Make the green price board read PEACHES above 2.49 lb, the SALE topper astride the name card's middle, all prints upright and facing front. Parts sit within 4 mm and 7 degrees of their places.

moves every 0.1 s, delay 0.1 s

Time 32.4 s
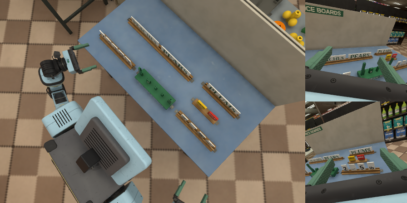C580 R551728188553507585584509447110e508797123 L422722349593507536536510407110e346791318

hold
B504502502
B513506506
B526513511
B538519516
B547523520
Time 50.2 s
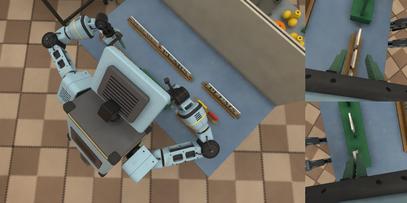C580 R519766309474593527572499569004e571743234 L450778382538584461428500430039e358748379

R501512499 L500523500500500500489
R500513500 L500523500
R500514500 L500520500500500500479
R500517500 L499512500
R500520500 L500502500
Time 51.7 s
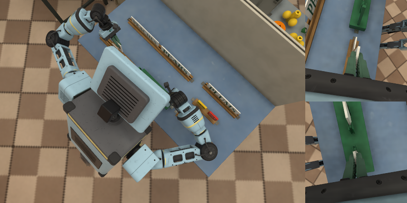C580 R520783309475593528572499569004e571752229 L449758382538583460428499430004e363747382

hold
hold
R499506500500500500523 L502490500
L505479497
L514475487501500500500
R500499501500500500513 L523477477
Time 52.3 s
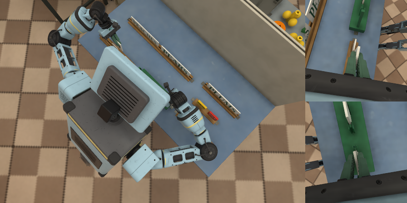C580 R520784309475593528572499569018e571753229 L450753381538583460428499430004e367748383

R501489500 L530486469
R501477499500500500507 L533495466
R502464498 L534499465
R505458495500500500507 L534500464
R514465486502500502500 L535500464e539499506
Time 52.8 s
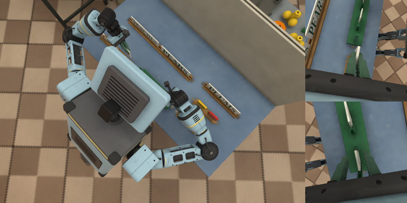C580 R520777309475593528572499569038e572748230 L464747367538584460428499430004e386750390

R524477475503500504505 L535500464
R530491467504500505500 L535499464
R532502466505499505500 L534500464
R532512466505499505500e493508439 L534500465
R531517467504500505500 L534500465
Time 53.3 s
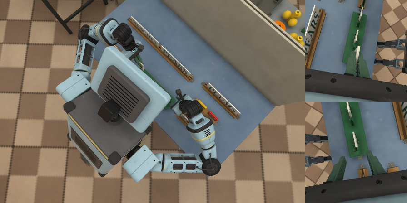C580 R533765295469589534572499569050e572747210 L485747345538584460428499430004e410749391

R529519469504500505500 L534500465501500499500
R527520472504500504500 L534501465
R522517477503500503500 L534502466
R516512484502500502500 L532506468
R509506492 L524516475
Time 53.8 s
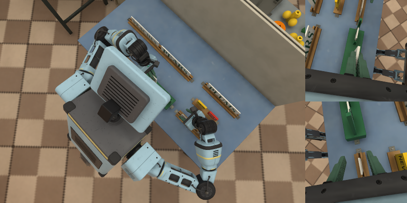C580 R548774279462583540572500569050e565749183 L504748326538584461428500430004e434746385

L515524484
L507526493
L502523497
L500513499
L500504500
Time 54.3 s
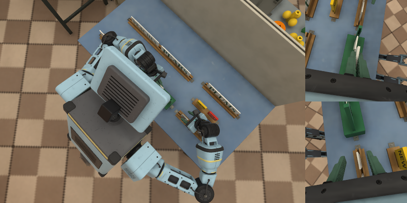C580 R550776277461583541572500569050e564749180 L512759318538584461428500430004e441752382

hold
hold
R500509500500500501488 L500509500
R501518501500500501478 L499518499
R501524501 L499521499
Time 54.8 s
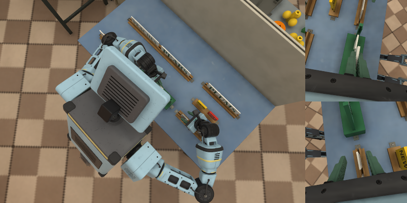C580 R550779277461582541572500569040e564749180 L512763317538584461428500430004e440753382

R500524500500501501488 L500519500
R500524500 L500517500
R500521500500500500479 L500515500
R500512500 L500517500
R500502500 L500520500
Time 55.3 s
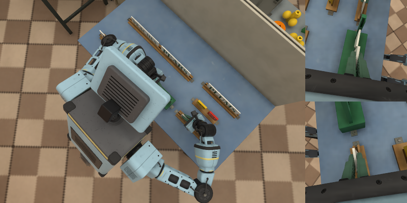C580 R551790277460582541572501569004e563752178 L512773317538584461428500430004e438760382

R500491499 L500521500
R500478500 L500520500499500499500
R500463500e504488505 L499516500
R500455500 L499512500
R500451499 L500506500
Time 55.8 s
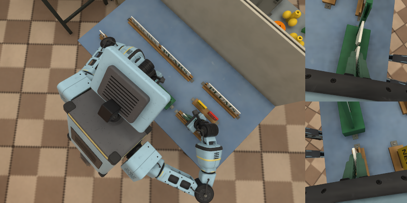C580 R551779277460582541572501569004e563750179 L512783317539583460428500430004e434766381

R500453500
R500461501
R500473500
R500486500
hold
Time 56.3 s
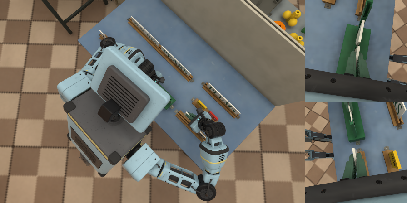C580 R551758277460582541572501569004e566745184 L512783317539583460428500430004e434767381

hold
hold
R501500500
L500504500500500501523
hold
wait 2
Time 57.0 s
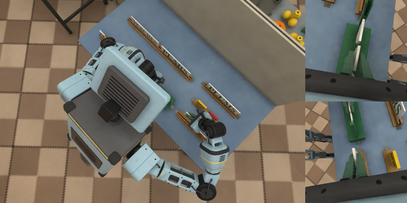C580 R551758277460582541572501569004e566745184 L512784317538583460428500430021e434767381

R500498500
R499489502
R496480505 L500497500500500500504
R486476514500500499500 L500488500e503489502
R476478524 L500477501500500500510
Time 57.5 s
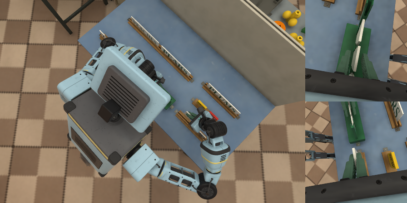C580 R550753278460582541572501569004e567744187 L512783317538583460428500430028e434767381

R470487531 L500464504
R467497535 L499458508500499500503
R466501536e506495541 L496468523
R465500536 L492483539500500499500
R464500536 L490495548499501499500
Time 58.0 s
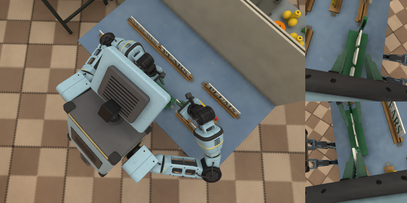C580 R534747295461582541572501569004e573741208 L512766322539583461429500430041e435756384

R464501536 L490503550
R466500536 L490506550499500500500
R466500536 L490507550499500499503
R465500536 L490506550499500499500
R465500535e487488543 L490506550
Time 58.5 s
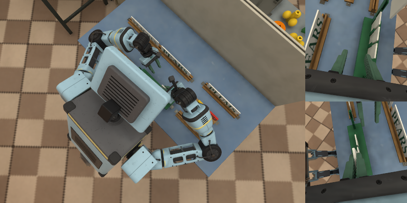C580 R515747315460582541572501569004e571738234 L506767349540582459428500430044e418758389

R466500536e484489543 L490506550
R466501536501500499500e481491543 L490507550500500499500
R466503535 L490507550499500499500
R468507533 L490506550499500499503
R475516526 L490506550
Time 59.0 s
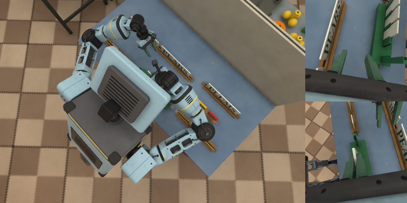C580 R496748335461583541572500569004e562733258 L500770377541581457428500430044e409758390

R484524517 L490506550
R493526509 L491505550500499500500
R498523503 L491505550
R499514500 L490506549500500499500
L491506547500500499503
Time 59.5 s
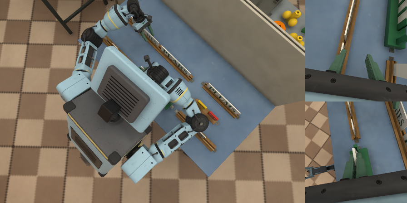C580 R488758343461582541572499569004e557738266 L495773402542580456428500430047e410755390

L493505538500500500500
L495503527
L498501514
hold
R500500500
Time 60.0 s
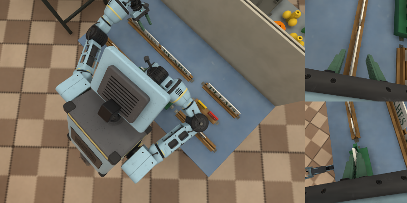C580 R487761343461582541572499569004e557739266 L490775422543579455428500431050e419750390

hold
hold
hold
R499503501 L499512500500500500490
R498506502500500501500 L499524499500499500479
R498510502 L499530499
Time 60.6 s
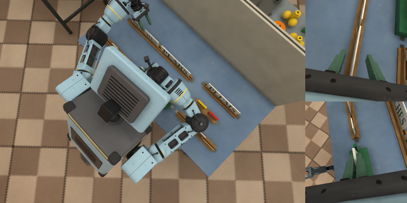C580 R487761343461582542572499569004e557739266 L491776422543579456428500431049e418751390

R499512501 L499529499500500499492
R500516500 L500527499
R500518500 L500523499500500500479
R500517500 L500514500
R500516500 L500503500
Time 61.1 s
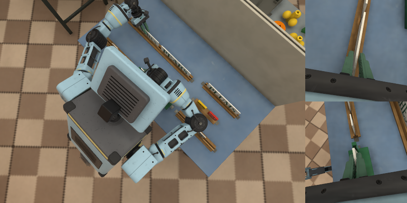C580 R487769344460582541572500569004e557744266 L490792422543579456429500430007e416758389

R501517500 L500492500
R501520501 L500479501
R500521500 L500463501
R500520500 L500456500
R500516500 L500462500
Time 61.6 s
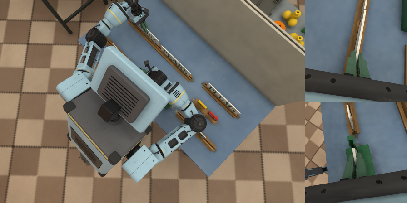C580 R487779344460582541572500569004e558750264 L490784422543579456429500430004e416754390

R500512500 L500473500
R500506500 L500485500
hold
hold
hold
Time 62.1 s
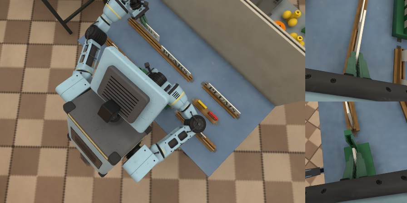C580 R487784344460582542572500569004e558753263 L490771422543579456428500430004e418748390

hold
hold
R500503500499501500523
hold
hold
hold
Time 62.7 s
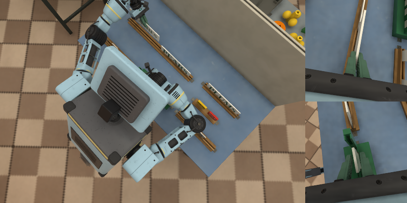C580 R487784344461582542573500568020e558753263 L490771422543579456428500430004e418748390

hold
R500500500
hold
hold
R500494500500500500503
R500484500e501487502
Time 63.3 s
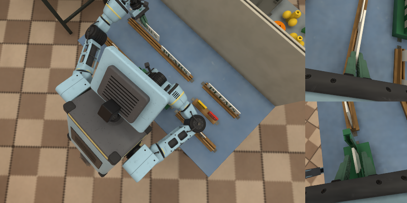C580 R487784344461582542573500568027e558753264 L490771422543579456428500430004e418748390

R500472500500500500507 L500494498
R501461499 L501484495
R508459494500499500505 L503479484
R520464487 L506482468
R531475481 L508487456
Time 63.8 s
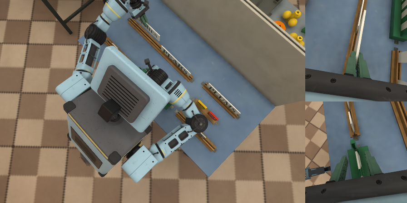C580 R487770344460582542573500569042e559744264 L490767420543579456429500430004e416747391

R538486477 L509490451
R540493475500500500504 L509491450
R541495474 L509491451
R541495474 L509491451
R541495474500499500500 L509491450
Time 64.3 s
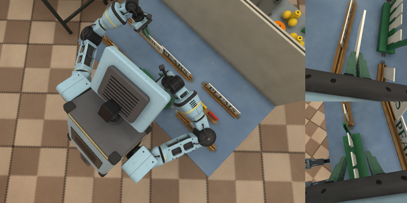C580 R508760330460582542573500569046e568742246 L495760393543579457429500430004e409752391

R541495475500499501505e510501460 L509491450
R542495475 L509492450
R542495475500500500500 L509492450
R541496475500500500500 L508491451
R540495475500500500504 L508490452
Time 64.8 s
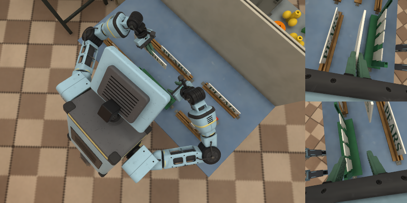C580 R529757317459581542572500569051e572744225 L500756369543579457429500430004e412753390

R539495476500500500500 L509491451
R534495479 L509491451e521493497
R526497484 L509491451e523492496
R516498490500500500500 L508492452e527493494
R507499496 L508496454e527494493
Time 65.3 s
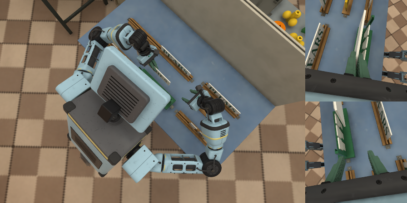C580 R549755304459581542572500569055e573744212 L505751342543579457429500430004e424750389

L507501462
L504509475499500499500
L501511488
L500506496
hold
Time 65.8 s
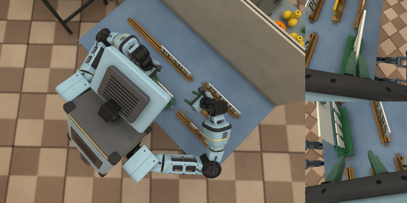C580 R552754303459581542572500570055e573744211 L509753322544578456429500430004e433750386

hold
R509506495 L500503499501501500500
R519512490 L501506499
R530518485 L501509499
R537521483 L500512499
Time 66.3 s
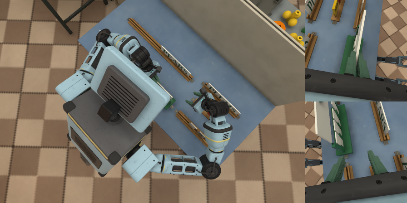C580 R556757301459581542572500569055e572745208 L509754321543579456428501430004e433751385

R540523481 L500516500
R540524480e497504484 L500518500
R541525480 L501518499
R541524480 L500512500
R540523480 L500506500
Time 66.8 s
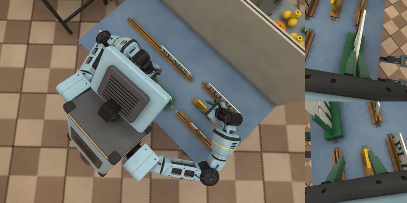C580 R575768291459581542572500570055e571749200 L509762321543579456428501430004e431756385

R538522482
R530518485
R522513490
R512507495
hold
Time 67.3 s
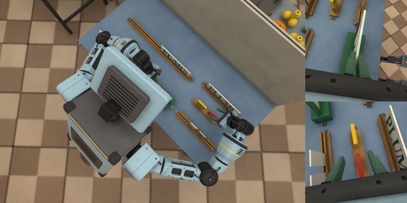C580 R594780281459581542572500570055e570751199 L509764321543579456428501430004e431757385

hold
hold
R500508499501500500490 L500503500500500501523
R501517497501501500480
R501523497 L500502499500500500500
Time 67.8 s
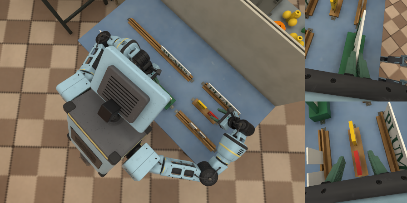C580 R596782280459581542572500570052e570752199 L509764321543579456428501430007e431757385

R500523499500501500490 L500497500500500500512
R500523500 L500487501500500500500
R500520500500500500472 L498476503500500500508
R500512500 L489472514
R500502500 L478475526
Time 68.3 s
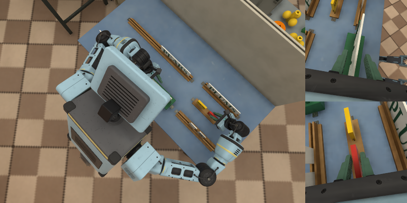C580 R596794279460581543573500569014e569756197 L508759321543579456428500430042e432754386

R500492500 L469486535
R500479500 L466498538500500500503
R500463500e503484501 L464503540
R499454500 L463504540
R495450502 L464504541
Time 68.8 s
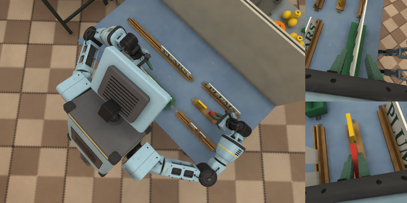C580 R597786279460581543573500569011e570753197 L492753340543579456428501430045e411753391

R488452506 L464504541500500501503e450498497
R478459511 L464504540e450495495
R469467515 L464504540e453495492
R461478518 L465504540e458495490
R457485521 L467503538500500500500
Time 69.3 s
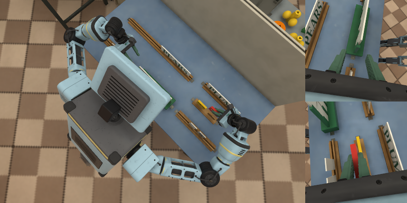C580 R587762284460581543573500569011e571745200 L472755362543579456428500430048e383752389

R456491522 L473504531
R456491522 L481503522500500500503
R456491522500500500500 L490502512
R456491522
R455491522
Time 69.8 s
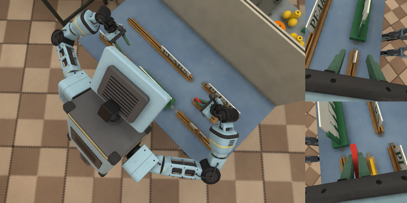C580 R563756296460581543573499569011e572744204 L459756376543579456428501430051e369749384

R455492522
R455492522e502494525
R456492522e501492527
R456491522e499490532
R455491522e497490535 L500499500
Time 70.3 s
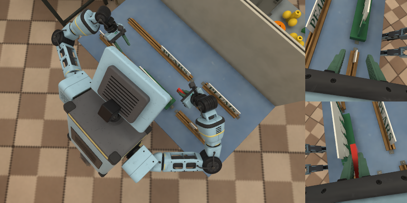C580 R539751309460581543573500569011e573742218 L459757376543579456428501430051e370750385

R455492522e496491535
R456492522500500500500e494488536
R457493522
R459495520
R469502515
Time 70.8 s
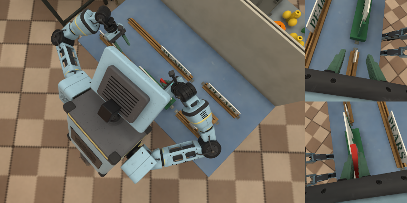C580 R516747320460581543573500569011e570736238 L459756376543579456428501430051e369749384

R481508509
R491506504
hold
hold
hold
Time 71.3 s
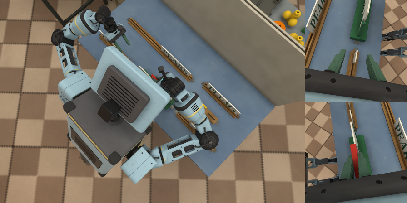C580 R504748326460581543573500569011e568735246 L459756376543579456428501430051e369749384

R500502501
R499505502501499501500
R499509501
R499511500
R500511500
R500510500
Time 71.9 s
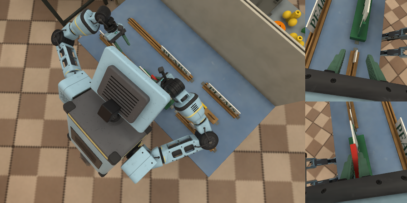C580 R504752327459580543572500569011e568738245 L459756376543579456428501430051e369749384

R500508500
R500506500
R500504500
hold
hold
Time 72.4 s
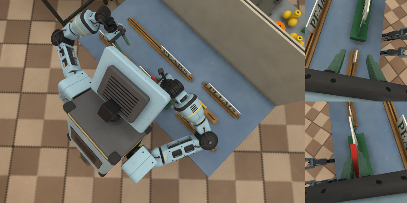C580 R504756327459580543572500569011e568740245 L459756376543579456428501430051e369749384

hold
R500502500
R500503500500500500523
hold
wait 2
R500498500500500500505
